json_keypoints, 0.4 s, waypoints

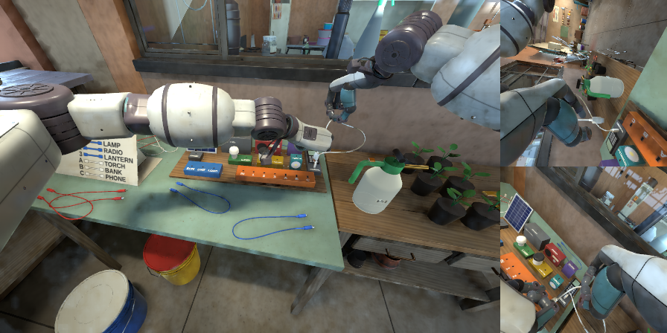R 810 -183 298, 0 0 -100, 96 29 0, 0, tips 24 48 134, 28 64 136, 9 56 80. L 762 -130 216, 70 -20 -69, 15 98 -13, 11, tips 22 -36 153, 23 -81 155, 9 -54 93. Base. Camera 233 12 573, 75 10 -66, 14 -99 0
{"right": {"points": [809.1, -182.9, 418.1, 800.0, -186.3, 298.1, 819.1, -180.5, 298.2], "thumb": [23.7, 48.2, 134.1], "index": [27.9, 64.4, 135.7], "middle": [8.8, 55.7, 79.6]}, "left": {"points": [678.0, -105.5, 298.3, 764.1, -114.3, 213.8, 759.4, -145.0, 218.0], "thumb": [21.7, -35.7, 153.2], "index": [23.0, -80.5, 154.9], "middle": [8.7, -54.3, 92.6]}, "base": [0.0, 0.0, 0.000]}

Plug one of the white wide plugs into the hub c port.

{"right": {"points": [809.1, -182.9, 418.1, 799.7, -186.4, 298.1, 819.4, -180.5, 298.2], "thumb": [24.5, 53.4, 131.6], "index": [28.9, 59.4, 132.7], "middle": [8.8, 54.9, 80.3]}, "left": {"points": [692.8, -152.6, 284.0, 776.1, -141.5, 196.8, 775.4, -172.7, 197.8], "thumb": [21.5, -35.4, 153.1], "index": [22.9, -80.6, 154.8], "middle": [8.6, -53.8, 92.3]}, "base": [0.0, -0.1, 0.000]}
